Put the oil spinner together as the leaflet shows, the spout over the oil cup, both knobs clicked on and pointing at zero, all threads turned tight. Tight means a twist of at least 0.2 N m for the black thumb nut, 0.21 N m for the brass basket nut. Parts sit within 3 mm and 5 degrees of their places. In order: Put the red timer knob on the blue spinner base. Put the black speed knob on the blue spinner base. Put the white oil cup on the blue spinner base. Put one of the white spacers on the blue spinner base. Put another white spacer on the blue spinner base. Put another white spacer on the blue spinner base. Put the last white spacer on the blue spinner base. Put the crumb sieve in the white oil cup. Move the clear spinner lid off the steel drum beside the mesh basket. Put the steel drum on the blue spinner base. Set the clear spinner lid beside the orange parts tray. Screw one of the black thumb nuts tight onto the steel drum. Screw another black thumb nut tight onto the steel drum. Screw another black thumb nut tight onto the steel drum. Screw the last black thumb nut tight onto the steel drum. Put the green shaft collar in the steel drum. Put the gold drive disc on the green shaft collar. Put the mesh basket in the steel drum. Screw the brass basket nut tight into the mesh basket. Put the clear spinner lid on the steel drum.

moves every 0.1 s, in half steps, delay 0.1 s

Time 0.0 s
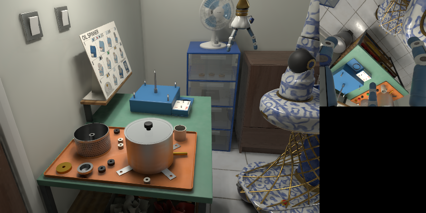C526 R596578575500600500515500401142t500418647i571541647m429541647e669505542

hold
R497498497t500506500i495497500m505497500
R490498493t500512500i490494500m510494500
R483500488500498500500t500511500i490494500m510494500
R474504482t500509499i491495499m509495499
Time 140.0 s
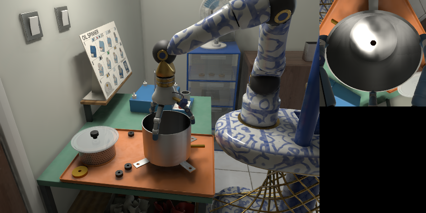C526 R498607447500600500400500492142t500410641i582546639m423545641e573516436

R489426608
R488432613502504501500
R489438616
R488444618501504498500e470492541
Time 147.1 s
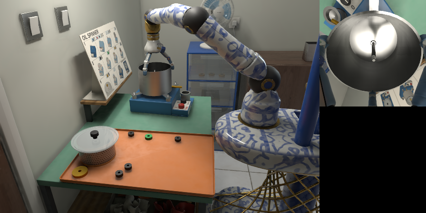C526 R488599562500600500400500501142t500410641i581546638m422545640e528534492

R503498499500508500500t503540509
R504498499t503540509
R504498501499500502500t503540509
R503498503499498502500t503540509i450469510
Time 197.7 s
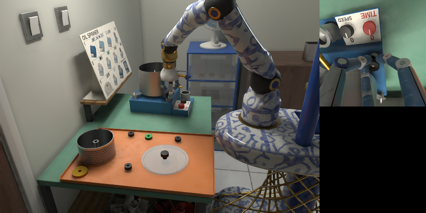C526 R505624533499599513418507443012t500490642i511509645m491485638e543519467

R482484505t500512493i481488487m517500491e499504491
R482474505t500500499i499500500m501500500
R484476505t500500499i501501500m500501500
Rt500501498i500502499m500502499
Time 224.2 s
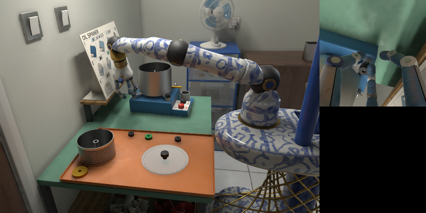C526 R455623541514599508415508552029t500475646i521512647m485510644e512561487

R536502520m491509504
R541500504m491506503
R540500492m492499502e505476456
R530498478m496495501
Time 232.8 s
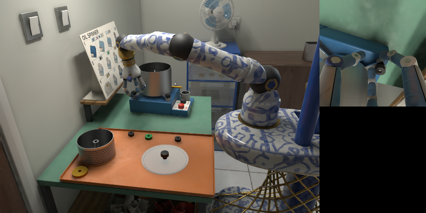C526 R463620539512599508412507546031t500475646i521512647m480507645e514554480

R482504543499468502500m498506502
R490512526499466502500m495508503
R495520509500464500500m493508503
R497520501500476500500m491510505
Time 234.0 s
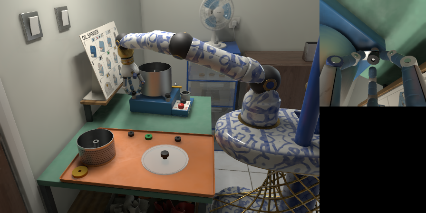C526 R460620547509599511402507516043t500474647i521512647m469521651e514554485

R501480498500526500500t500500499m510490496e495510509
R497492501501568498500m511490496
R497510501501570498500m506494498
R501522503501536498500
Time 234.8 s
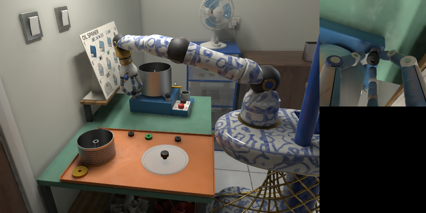C526 R460623547514599508415508552034t500474646i521512647m478513646e513560488

hold
hold
hold
R503498497
R516500484
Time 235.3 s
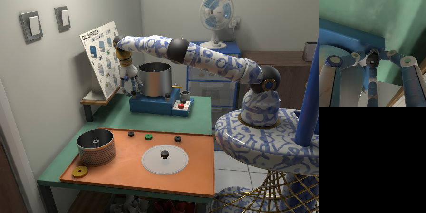C526 R460623546514599508415508552034t500474646i521512647m478513646e513560488

R529502469
R526500462
R515500465
R495500469m502499500
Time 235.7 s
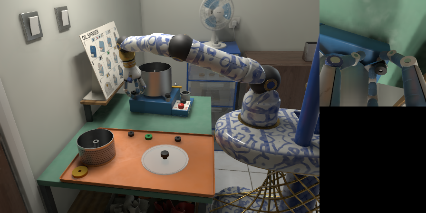C526 R465623539513599508415507552036t500474646i521512647m476513647e514554478

R479500474m503499500
R465500485
R459502498
R459502510m506509500
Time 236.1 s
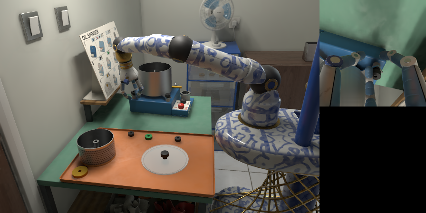C526 R459623536514599508415508552032t500474646i521512647m478502645e513557480

R468504523m502513501
R486506531m498512502
R504504533m496505502
R521498526499500502500m497500501e504494495
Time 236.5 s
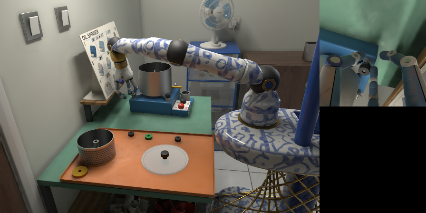C526 R456623541514599508415508552034t500474646i521512647m481515646e512561488

R533498516m497498501
R539500504
R540500492m498496500
R531500476m501494499
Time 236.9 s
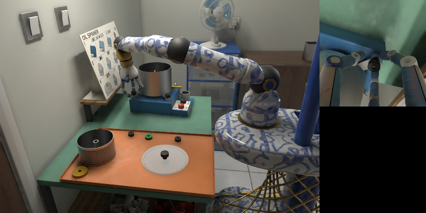C526 R463623543513599508415507552039t500474646i521512647m475522648e513557482

R516500467m504491498
R500500466m507483497
R485500468m512478496
R470500474m518474494
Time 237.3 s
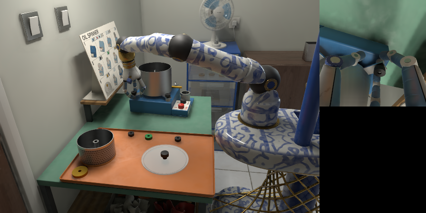C526 R463623539513599508415507552050t500474646i521512647m462530650e514555477

R461500484m525472491
R461500496m530472489
R467500506m536475486
R481498513m540480485
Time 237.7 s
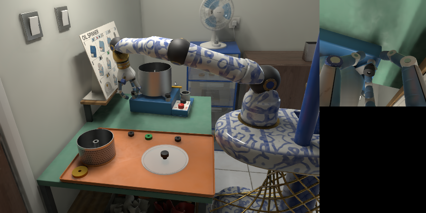C526 R456624540514599508415508553046t500474646i521512647m458511649e512561485

R499496516m540483484
R519496514m533483483
R535496509m523486486
R544496499m510488492e505474458
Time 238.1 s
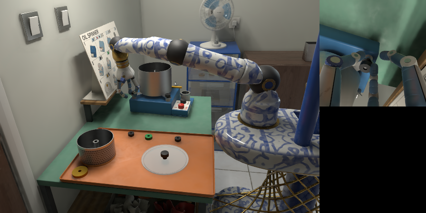C526 R458624543513599507414508551022t500474646i521512647m500507635e512559486

R545498491m499492499
R531500480m489498507
R515498473m481510512
R501488475m480513512
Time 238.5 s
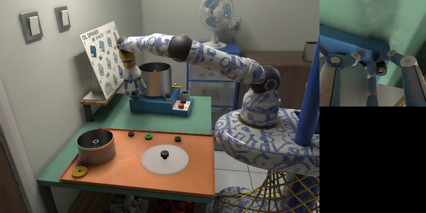C526 R465623539513599507415507552021t500475646i521512647m494500638e514555477

R494480486500498500500m485512508
R487480508500488500500m492507504
R484484531500476500500
R480494544497470501500m497504501
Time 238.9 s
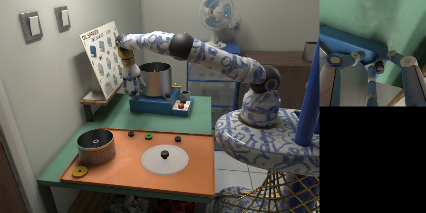C526 R463619540512599509411507544031t500474646i521512647m480507645e514554480

R481506542497468501500m497506501
R490516526499464502500
R495520509499462502500
R500512500499476502500
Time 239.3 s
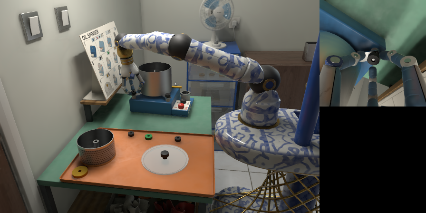C526 R460622546509599510402507520034t500474646i521512647m478513646e514555485

hold
hold
hold
R499500502503542499500e493522510
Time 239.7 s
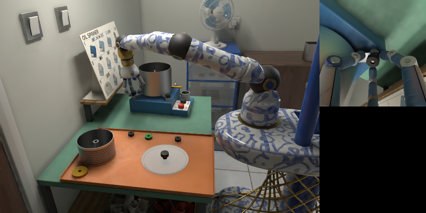C526 R460623546509599510402507517035t500474646i521512647m478513646e514555485

R503500499503578497500
R514504483501560498500m500499500
R529504469500522500500
R526500462500504500500
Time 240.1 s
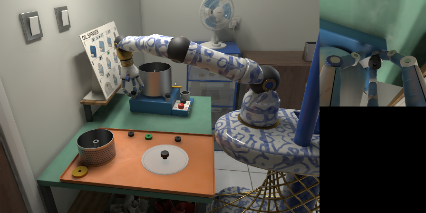C526 R463623543513599508415507552035t500474646i521512647m477513647e513556482

R515500467
R494500471m502500500
R481500473
R466500483m504501499e489524509
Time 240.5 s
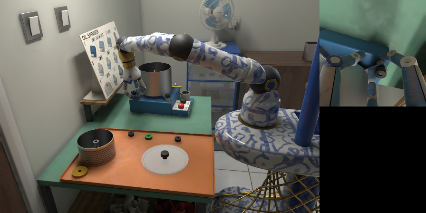C526 R463623537514599508415508553036t500474646i521512647m473510647e514555477

R458500495m506502499
R457502510m507506500
R466506523m504512502
R485508533m499513503
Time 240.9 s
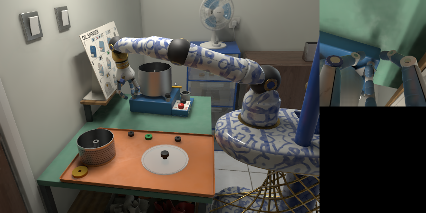C526 R455623537514599508415508553028t500474646i521512647m484504643e512561484

R504506535m495513504
R521500527m495509502
R533498516m496505502
R539500504m497503501
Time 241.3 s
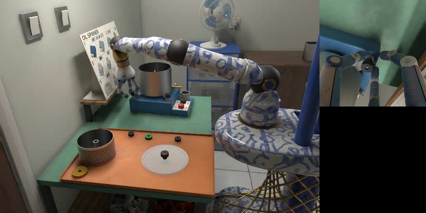C526 R459623543513599507415508552036t500474646i521512647m480520647e512560486

R538498491
R528498477m500497500
R516500469m502493499
R497500468m505486498e500502475
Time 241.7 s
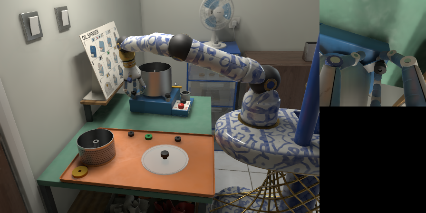C526 R464623540513599508415507552046t500474646i521512647m471533649e514554478

R482500469m509480497
R468502475m515476495
R461498484m523475493
R465490491m528474491
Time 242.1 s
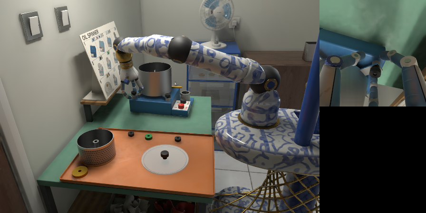C526 R459623538514599508415507553050t500474646i521512647m456522650e513558480

R473480498497496501500m535478489
R493476510497486501500m538477486
R509480524497476501500m538478484
R522490536499470502500m525479485
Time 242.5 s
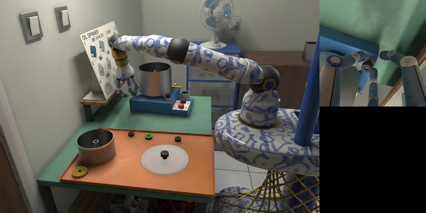C526 R457620540513599508411508544026t500474646i521512647m489505641e513558485

R521500540499468502500m503497499
R511514526499464502500m487511509
R503518509499464502500m482514511e500498487
R502514501502476501500m485511508e496502486
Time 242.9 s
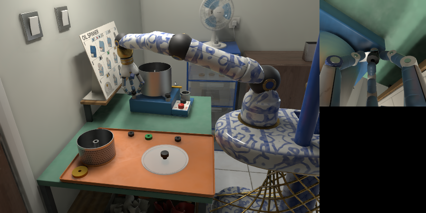C526 R460621546509599510402507520023t500474646i521512647m492502639e514555485

Rm483513509
Rm480515510
Rm477517511
R497510503m474519512
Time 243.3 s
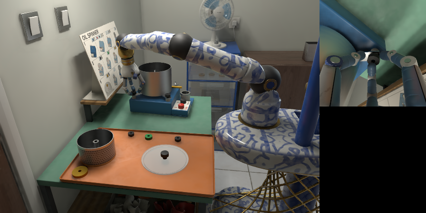C526 R460621546508599511401506516024t500474646i521512647m491503639e514555483

R497500503m471521512
R498490506m469524512
R499486504m471521509
R499478502500508500500m503498499
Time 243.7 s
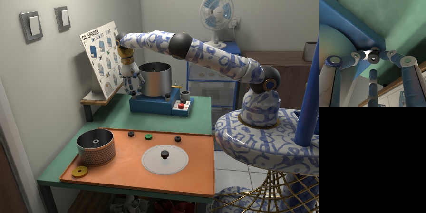C526 R460619546509599511402507516047t500475646i521512647m462525651e514554484

R500484500501542498500m514489496
R497498501501574496500m516488496
R497516501501558498500
R502526501
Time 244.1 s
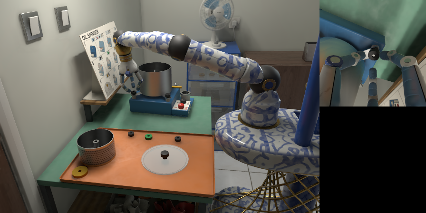C526 R460619547514599508414508551036t500474646i521512647m476514647e513558489

R503526499500504500500
R500520500
hold
R500504500
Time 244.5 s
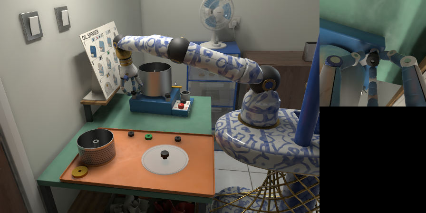C526 R460623547514599508415508552035t500474646i521512647m477513647e513560488

hold
hold
R501500498497458501500t500502500i498499500m503498499e504488480
R503500499497422503500t500501500i497498499m504498499
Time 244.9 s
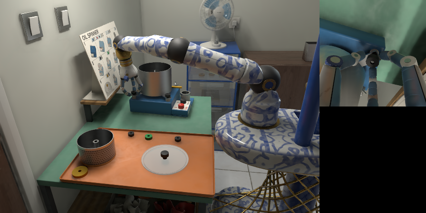C526 R460623547513599508410508542034t500475646i521512647m478513647e513559487

R501498498499438504500t500505499i492496497m508495497
Rt500499500i499500500m501500500
R500498500500496500500t500503499i496497498m504498498
Rt500500501i502501501m497501501
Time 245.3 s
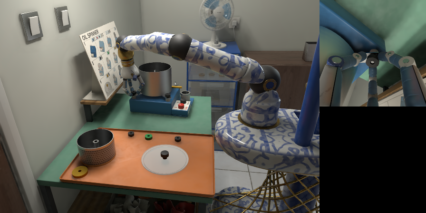C526 R460623546508599511402507516027t500477646i518510646m483510645e514555484

Ri502501501
R500500500
Rt500502500i499499501m501500501
Rt500505500i496498500m503499501
